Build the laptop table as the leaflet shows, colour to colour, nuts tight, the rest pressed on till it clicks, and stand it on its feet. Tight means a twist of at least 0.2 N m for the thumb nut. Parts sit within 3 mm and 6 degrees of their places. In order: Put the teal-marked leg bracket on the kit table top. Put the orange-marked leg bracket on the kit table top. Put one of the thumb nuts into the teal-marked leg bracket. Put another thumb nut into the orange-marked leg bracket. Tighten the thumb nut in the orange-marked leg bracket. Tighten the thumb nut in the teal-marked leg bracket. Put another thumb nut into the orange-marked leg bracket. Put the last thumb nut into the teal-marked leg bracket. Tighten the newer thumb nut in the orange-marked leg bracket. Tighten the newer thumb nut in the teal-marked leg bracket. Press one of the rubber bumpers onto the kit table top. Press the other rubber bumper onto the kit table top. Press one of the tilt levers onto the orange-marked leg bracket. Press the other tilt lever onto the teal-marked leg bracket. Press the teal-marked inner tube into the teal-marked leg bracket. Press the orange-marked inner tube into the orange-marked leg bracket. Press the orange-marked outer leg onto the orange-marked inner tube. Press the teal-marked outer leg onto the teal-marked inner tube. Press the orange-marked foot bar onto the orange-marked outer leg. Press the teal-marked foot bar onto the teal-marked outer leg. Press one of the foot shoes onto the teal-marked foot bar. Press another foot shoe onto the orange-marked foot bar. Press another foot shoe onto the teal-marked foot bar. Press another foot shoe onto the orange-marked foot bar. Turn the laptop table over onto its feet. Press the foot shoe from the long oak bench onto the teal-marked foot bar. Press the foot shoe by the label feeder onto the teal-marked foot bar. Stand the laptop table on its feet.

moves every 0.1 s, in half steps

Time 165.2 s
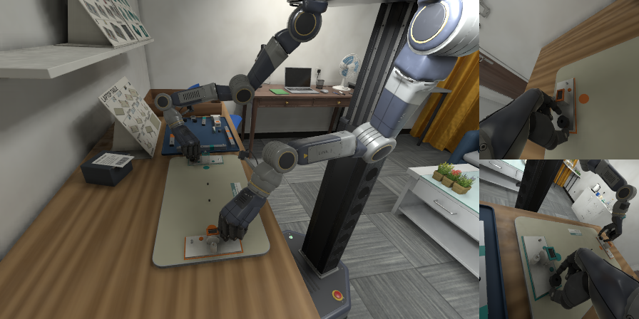C530 R457617443500600500584500446016t515525624i515569625m506543574r490540566l479539559e505550468 L503616347499600501575500566017t515475624i515431626m506457574r490459566l479461560e597564390

Rt500504500i500495500 Li500506500
Rt501500500i500498500 L506504501498500499500t500499500i500501500
Rt501504499i501493498m500500499r500500499l500500499 Lt501494498i501505498m500500498r500500499l500500499
R503498499500500500500t501510497i502488496m500500497r500500497l500500497 Lt501490497i502510496m500500497r500500497l501500497
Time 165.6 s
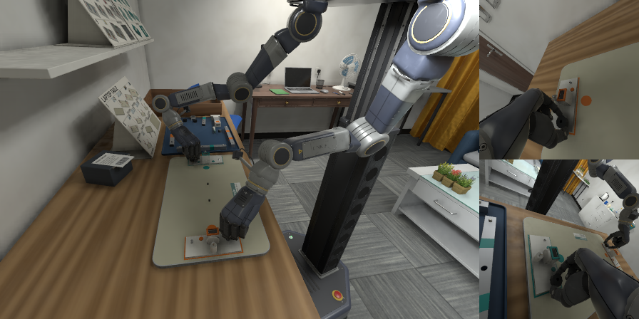C530 R457617443500600500587500451011t515528624i515566626m506543574r490540566l479539559e504549467 L503617347500600500571500570013t515473624i515435625m506456574r490459566l479461560e596563393

Rt501515496i502484495 Lt501490498m500500497
Rm500500497r500500497l501501497 Lt500490498i501510498m500500497r500500497l501500497
R503498499500514500500t501514496i502484495m500500497r500500497 L503500502500512500500t500489498i501510498m500500497r500500497l500500497
R503498499500554500500m500500497l501501498 L505504503501550498500t500489497i501511497m500500497
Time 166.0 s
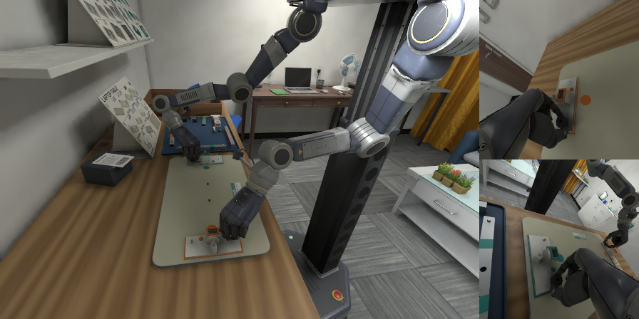C530 R457617443500600500586500450008t516530624i515564625m506544570r490540562l479540556e504549467 L503617347500600500572500569010t515471624i515436625m506456570r490459562l479461556e597563391

R503500499502590501500m500500497r500500497l500500498 L506506501501582498500t501487497i502514496m500500497r500500497l500500498
R504500497502602501500m500500497l500500498 L504504500502594501500t502487496i503516495m500500497l500499498
R501500498500604500500m500500497r499501497l500500498 L503502499502598501500t501487496i503517494m500500497r500499497
R501500498499608502500 L503502499502602501500m500500497l500499498
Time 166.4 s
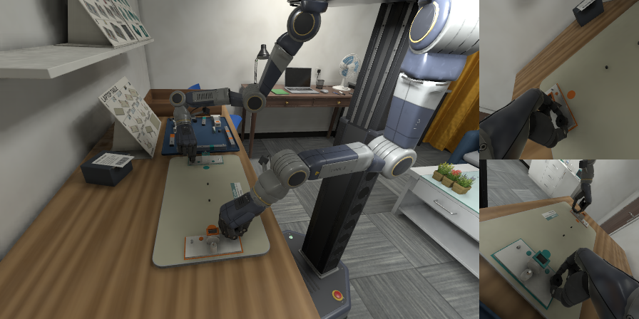C530 R457617443500600501536500407009t515530624i515563625m507544566r491540559l479540553e521560469 L503617347500600500599500516009t515470624i515436625m507456566r491460559l479460553e603568370

R501500498499614502500t502516495i503486495m500500497l500501498 L503504499503604499500e482494351
R503500499500616500500 L504504500501606498500t501486496i502516495m500499498r499499499l500499499
R504500497500614500500i502486496m500501498r500501499l500501499 L505504498501606498500
R502500497502606501500 L504504497503598499500
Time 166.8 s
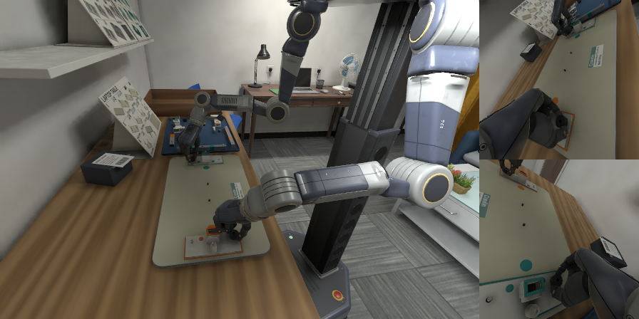C530 R457617443501600500451500413009t514530624i516563625m507544563r490541557l478541551e546568462 L503617348500600499580499440010t514471623i515437625m507456563r490458557l478459551e596563337

R502500497502594501500 L504502497502588501500t502485496r500499499l500499499
R501500498500586500500r500501499 L504502497502582501500
R502500497499580502500 L504502497500574500500
R502500497502576501500t504515496 L501502498500570500500
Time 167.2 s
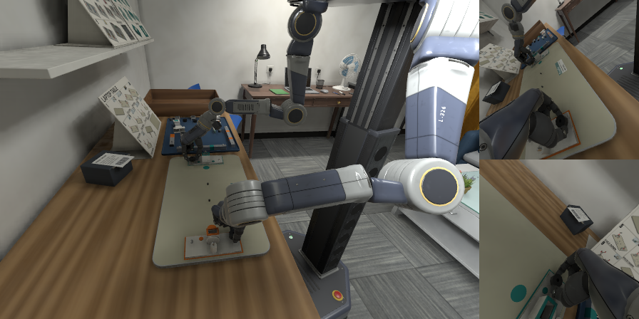C530 R457617444501600499403500474009t514530624i515563625m507545563r490543556l478542551e559568460 L503617348500600500520500402010t515470623i515436625m507455563r490457556l478458551e580554324

R502500497503574499500 L501502498501564498500
R502500497502574501500t504514496i502487496 L501502498501546498500
R500500496502576501500 L503502499500530500500
R500500496502568501500t502509498i501491498 L504502497500520500500t500490498i502512497e477484496
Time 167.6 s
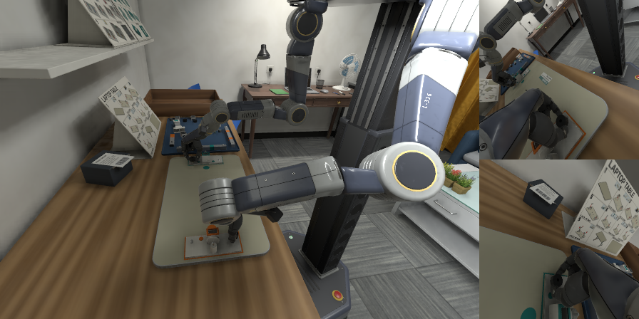C530 R457617444500600499405500531009t514530624i515563625m507545563r490543556l478542551e558568461 L503617348500600500484500401010t516471624i515437625m507455563r490457556l478458550e568548322

R499498497502540501500t501503499i500497499 L504502497500512500500t500497499i501503499
Rt500499500i500501500 Lt500501500i500499500
Rt501498500i500502500 Lt500502500i500498500
Rt501497500i500504500 L503502499t500503500i500498500
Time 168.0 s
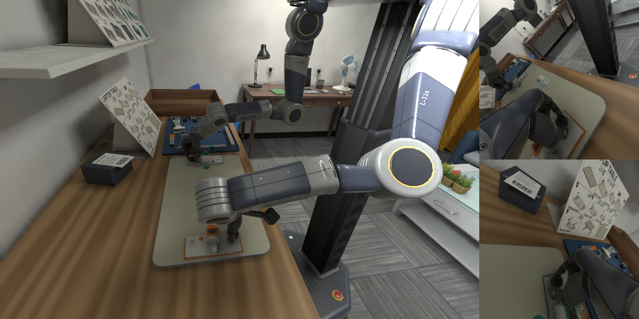C530 R457617443499600500412499548012t513527624i515565625m507545563r490543556l478542551e555568461 L503617347500600501478501402013t515472624i515434625m507455563r490457556l478458550e566547322

R503500499
hold
Rt501499500i500502500m500499505r500498503l500500502
R502500501500494500500m500498507r500498507l500499503 L502498501500494500500
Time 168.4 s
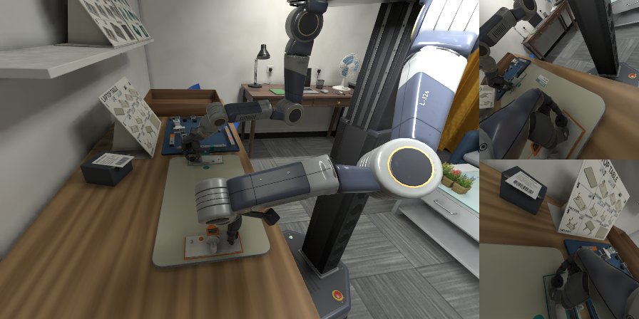C530 R457617443500600500412500547016t514525624i515569625m507544565r490541558l478542552e555568461 L503617347500600500479500402015t515474624i515433625m507455563r490457556l478458550e566547322

R502496501498464499500m500499508l501498506 L502494501500470500500
R503490499498436499500t500499500m500500506r500500503l500499504 L503490502500446500500
R504488500500426500500m500500502r500500502l500500503 L504488500500438500500i500499500m500500502r500501502l500501501
R503488502502424501500m500500502r500500502l500500502 L502488501499438502500t500501500m500501506r500503503l501503503
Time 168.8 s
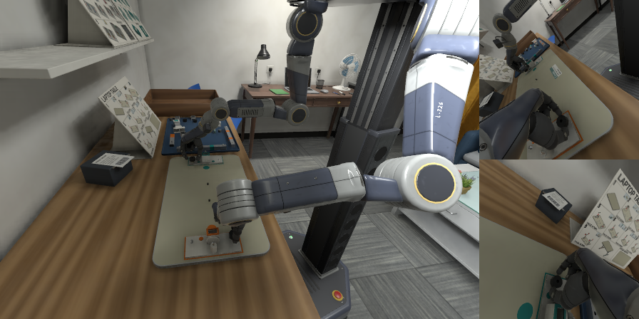C530 R458615443501600500400501501017t515524624i515570625m507543572r490541563l478540557e560568460 L503615347500600500519500402016t515474624i515432625m507455564r490458557l478459551e577553322

R501490503500424500500m500500502 L501490503499440502500i500498500m500502507r500502506l500501504e561530518
R499492502500424500500r500500502 L501492503500440500500m500501507l500501503
R499494502499420502500l500499501 L502496501500434500500t500501500m500500505r500500503l501500505
R501498503498414499500 L502498501500430500500t500501501m500500502r500500502l501501504
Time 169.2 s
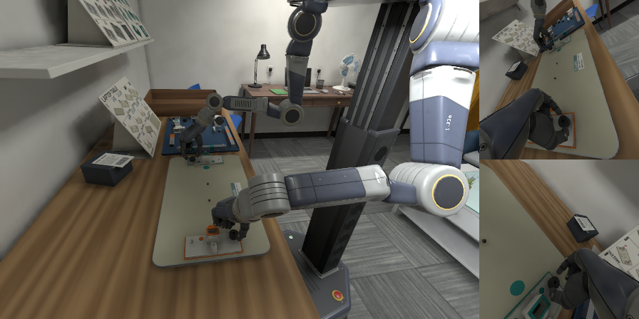C530 R457614443500600500413500451017t515524624i515570625m507543574r490541565l478540559e556569460 L503614347500600500558500418017t515475624i515430625m507457572r490460562l478461556e592560330

R502500501498406499500 L501498503500424500500m500500502r500500502l501500504
R503500499500394500500l501500501e409488532 L501498503498416499500r500500502l500500502
R502500501500386500500 L501498503498408499500r500500502
R503500504500384500500 L501500503500406500500r500500502
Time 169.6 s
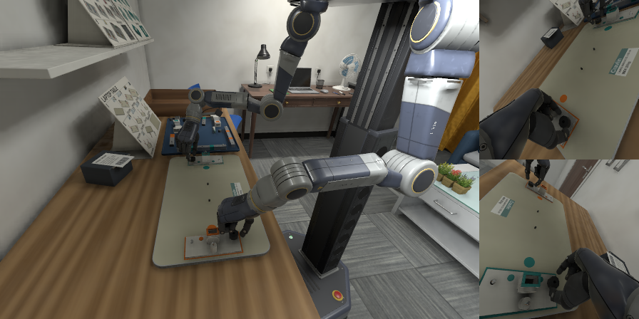C530 R457614443500600500484500401017t515524624i515570625m507543574r490541566l479539560e537566466 L503614347500600501598500479017t515476625i515430625m507457574r490460565l479461559e602568354

R502500501498384499500 L502502501498406499500
R502504501501384498500 L504506500498406499500e500494607
R503508499501384498500 L504512500498406499500e488486596
R503512499501384498500 L504518500498406499500e466476602
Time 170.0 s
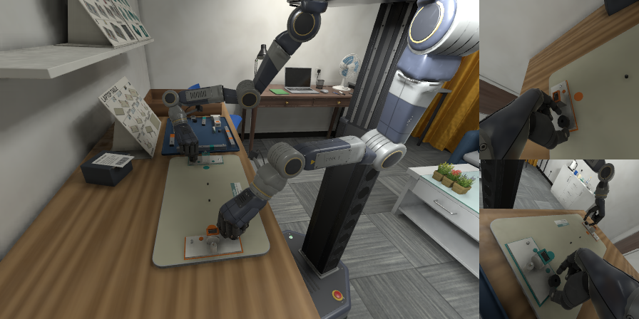C530 R457616443500600500567500426017t515524624i515570625m507543574r490541566l479539560e513556470 L503616347500600501587500550017t515476625i515430625m507457574r490460566l479461559e601567381

R502510501500408500500 L502512501498424499500
R503504502500454500500 L501504503498462499500
L503502502
hold
